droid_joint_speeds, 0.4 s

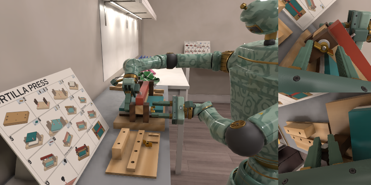R joints 101 37 -88 76 -86 67 -148, 652 -119 86, 20 61 -77, -24 -73 -64, 14. L joints 80 9 -101 110 5 -104 -14, 539 -85 88, 95 -31 0, -25 -74 62, 44. Torso joints 228. Base. Camera 743 675 397, -17 -94 -29, -98 18 -1

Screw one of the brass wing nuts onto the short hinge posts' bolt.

[0.00, 0.00, 0.00, 0.00, 0.00, 0.00, 0.00, 1.00, -0.49, 0.03, 0.48, -0.03, -0.43, 0.37, 1.31, 0.96, 0.002, 0.000, 0.000, 0.000]
